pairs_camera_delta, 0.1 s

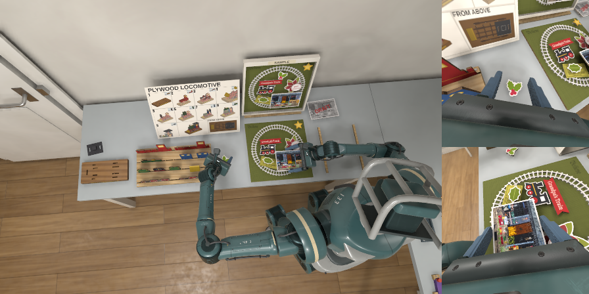R 332 63 1394, -70 25 67, -7 -96 28, 99. L 17 42 1374, 35 -38 86, 87 47 -15, 55. Base. Camera 1398, -1 -29 -96

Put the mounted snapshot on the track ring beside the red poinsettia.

R: position x=+1 y=+3 z=+1 rotation rx=+0.0 ry=-0.1 rz=-0.5 grip=-5 | L: position x=+0 y=+0 z=+0 | base forward=+0 left=+0 turn_left=+0.0
